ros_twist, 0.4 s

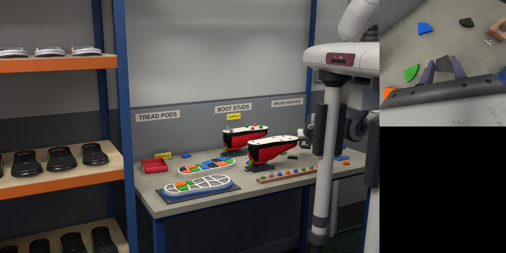R 770 -111 58, 69 -18 -71, -25 -97 0, 40. Base. Camera -907 768 597, 96 -15 -23, -16 -99 -2

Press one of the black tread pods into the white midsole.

twist: {linear: {x: -0.075, y: 0.111, z: 0.215}, angular: {x: -0.03, y: 0.14, z: 0.40}}
gripper: {position: 0.029}
cmd_vel: {linear: {x: 0.000, y: 0.000}, angular: {z: 0.000}}
